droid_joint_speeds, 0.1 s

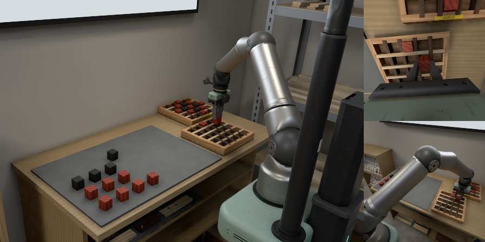R joints 37 46 4 78 -3 55 -33, 549 -350 886, 0 0 -100, 2 -100 0, 30. Torso joints 499. Camera -338 930 1530, 60 -69 -40, -74 -67 6

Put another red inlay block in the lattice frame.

[0.00, 0.05, 0.00, 0.01, 0.00, -0.06, 0.00, 1.00, 0.000]
